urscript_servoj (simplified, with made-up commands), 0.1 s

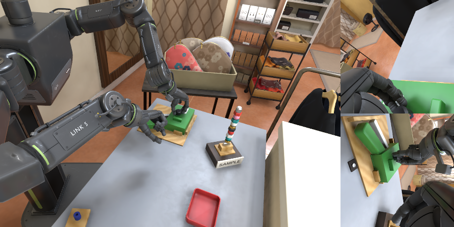R joints 91 78 -97 138 45 -46 -2, 472 -224 128, 60 -27 -76, 41 91 0, 12, tips 13 22 104, 13 56 105, 5 37 63, -8 34 55, -18 32 50. L joints 109 3 -125 90 74 -70 117, 555 -8 57, -1 0 -100, -91 -41 1, 23, tips 13 -20 105, 21 -55 105, 6 -56 105, -8 -35 47, -18 -35 43. Torso joints 658. Base. Camera 439 -676 585, 9 77 -63, 100 -6 8
right: servoj([1.5913, 1.3542, -1.7010, 2.4031, 0.7896, -0.8062, -0.0290])
right: rq_move(218)
right: set_thumb([0.013, 0.022, 0.104])
right: set_index([0.013, 0.056, 0.105])
right: set_middle([0.005, 0.037, 0.063])
right: set_ring([-0.008, 0.034, 0.055])
right: set_little([-0.018, 0.032, 0.050])
left: servoj([1.9002, 0.0487, -2.1850, 1.5673, 1.2847, -1.2167, 2.0346])
left: rq_move(183)
left: set_thumb([0.013, -0.020, 0.105])
left: set_index([0.021, -0.055, 0.105])
left: set_middle([0.006, -0.056, 0.105])
left: set_ring([-0.008, -0.035, 0.047])
left: set_little([-0.018, -0.035, 0.043])
set_torso([0.658])
set_base([0.000, 0.000, 0.0000])

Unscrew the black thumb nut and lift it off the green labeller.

right: servoj([1.5905, 1.3536, -1.7018, 2.4026, 0.7878, -0.8062, -0.0280])
right: rq_move(216)
right: set_thumb([0.012, 0.022, 0.104])
right: set_index([0.013, 0.057, 0.105])
right: set_middle([0.005, 0.037, 0.062])
right: set_ring([-0.009, 0.034, 0.056])
right: set_little([-0.017, 0.032, 0.050])
left: servoj([1.8408, 0.2677, -2.1035, 1.7072, 1.0579, -0.9464, 1.5630])
left: rq_move(157)
left: set_thumb([0.012, -0.017, 0.105])
left: set_index([0.021, -0.060, 0.105])
left: set_middle([0.006, -0.061, 0.105])
left: set_ring([-0.008, -0.035, 0.049])
left: set_little([-0.018, -0.034, 0.045])
set_base([0.000, 0.000, -0.0001])
